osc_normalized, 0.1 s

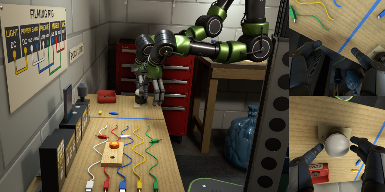R 489 126 864, -8 12 -99, -56 81 15, 64, tips 0 -41 145, 12 40 147, -12 40 147. L 377 317 908, 0 0 -100, 74 -67 0, 70, tips 0 44 145, 12 -43 147, -12 -43 147. Camera 89 1283 1232, 30 -91 -30, -94 -33 5

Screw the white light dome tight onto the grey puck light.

[0.004, -0.001, 0.003, 0.001, -0.003, 0.349, -0.03, 0.000, 0.000, 0.000, 0.000, 0.000, 0.000, 0.000, 0.000, 0.000, 0.000, 0.000, 0.000, 0.000, 0.000, 0.000, -0.10, 0.000, 0.000, 0.000, 0.000, 0.000, 0.000, 0.000, 0.000, 0.000]
